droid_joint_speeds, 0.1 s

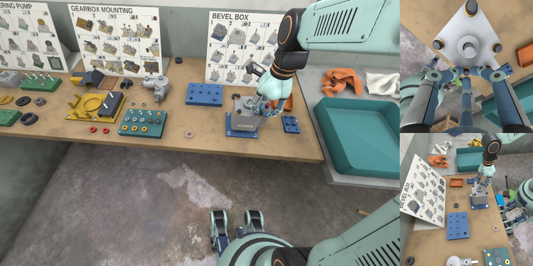R joints 0 0 107 0 61 77, 396 -2 148, 0 0 -100, 23 -97 0, 15, tips 0 -15 147, 14 8 146, -13 8 146. Torso joints 175. Camera 48 210 560, 53 0 -85, 0 -100 0

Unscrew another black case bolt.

[-0.01, 0.00, 0.00, -0.01, 0.01, 2.26, 0.89, 0.000, 0.000, 0.000, 0.000, 0.000, 0.000, 0.000, 0.000, 0.000, 0.000]
